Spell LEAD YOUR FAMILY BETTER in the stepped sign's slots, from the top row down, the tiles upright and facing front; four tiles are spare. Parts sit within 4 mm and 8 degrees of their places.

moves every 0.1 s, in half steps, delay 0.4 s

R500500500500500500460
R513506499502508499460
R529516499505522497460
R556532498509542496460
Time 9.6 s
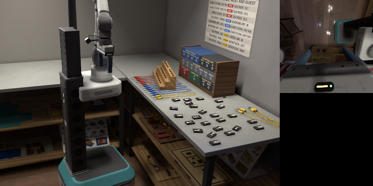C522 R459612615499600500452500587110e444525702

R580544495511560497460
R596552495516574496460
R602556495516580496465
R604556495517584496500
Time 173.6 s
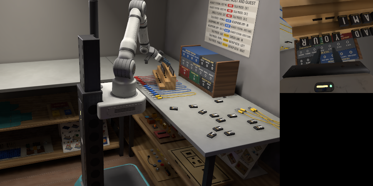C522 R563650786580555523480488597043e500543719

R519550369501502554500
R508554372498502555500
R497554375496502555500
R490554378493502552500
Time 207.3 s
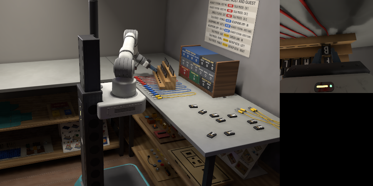C522 R541683840582557508489501599031e488596758

R482474498
R474458496
R476450490498502501500
R496440474497506505500
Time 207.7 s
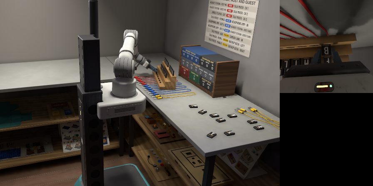C522 R541683840582557508489501599035e488597758

R521428452494512509500
R545416429491516510509
R559416414487520511500
R569426406486520515500
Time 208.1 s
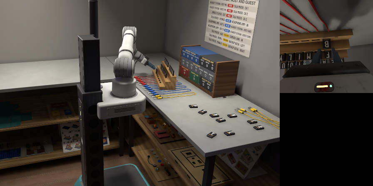C522 R537675838581558507490501599035e486591756

R575438399483518516500
R578448394483514518500
R579460390482512520500
R579472390483512525500
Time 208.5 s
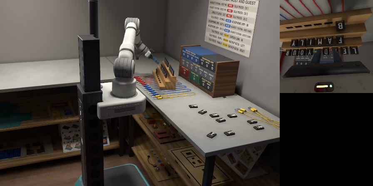C522 R546659824577563495501508600042e490575749

R582482389483510525500
R582490389485508527500
R582500389487506528500
R580506388489506528500
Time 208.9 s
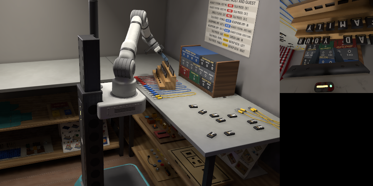C522 R561650803567572480508519598044e500561739

R579514390491504529500
R577518390495504528500
R577522390497502528500
R576522389499502527500
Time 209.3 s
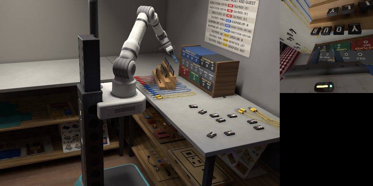C522 R578649781551580470509530595044e512554728

R575524391499500527500
R575526391502500523500
R573528391505500522500
R574526389505498522500
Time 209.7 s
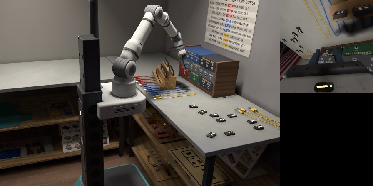C522 R593652759534588466504535594044e523551718

R574524389505496520500
R574524389508496517500
R572526388509496515500
R574524389509496513500
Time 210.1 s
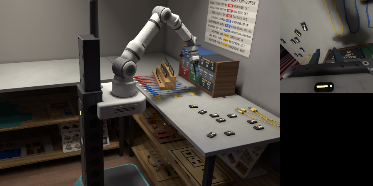C522 R608658737519593468498533594044e535552708

R574526389509494513500
R574526389510492509500
R574526389511492507500
R577524392511492505500
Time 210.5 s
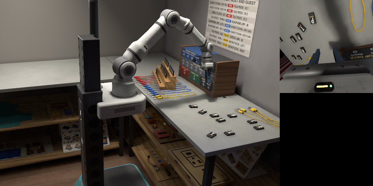C522 R623663714508596473492528596044e547555697

R577526392511492505500
R579528392512490501500
R581528393513490499500
R582530395511490497500
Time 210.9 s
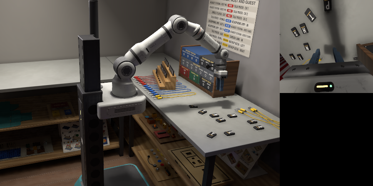C522 R638668692502598480486520597044e558561684

R582530395512490495500
R582532395513488491500
R581530393514486487500
R572532403514488485500
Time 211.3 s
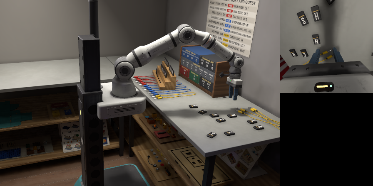C522 R654674671502599489479511597044e568572671

R560532418512490486500
R543534445509492490500
R523536473505494495500
R508530494
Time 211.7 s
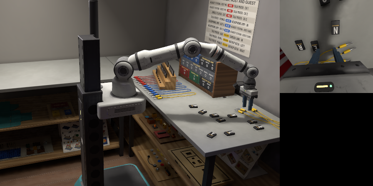C522 R670680650508600498471504596044e577589658

R502518500
hold
hold
hold
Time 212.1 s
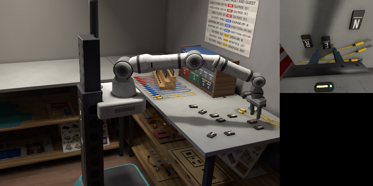C522 R677687640513599505467500594044e580604649

hold
hold
R498518501500496500500
R495534503500494500500
R495540503
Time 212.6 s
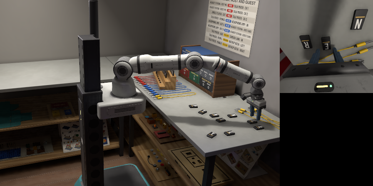C522 R677689640513599505467500594044e580607649

R500526502
R500514500
hold
hold
R500500500500500500478
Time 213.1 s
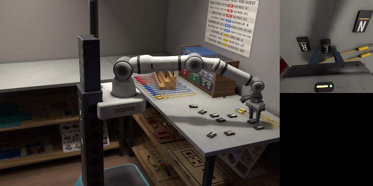C522 R677694641513599505464500593044e581609649

hold
hold
hold
hold
hold
